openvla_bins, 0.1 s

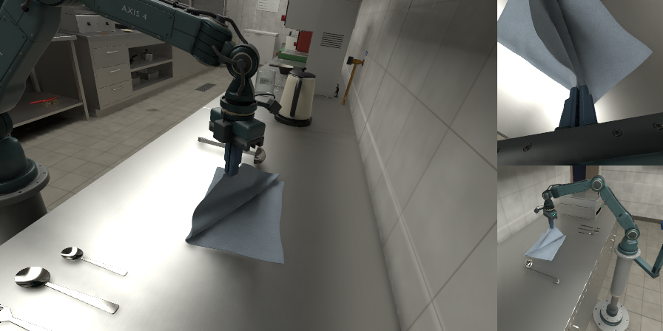R -36 7 558, -13 85 51, 70 44 -56, 2. Camera 433, 12 -85 -51

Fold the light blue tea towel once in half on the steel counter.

140 140 122 126 132 128 10
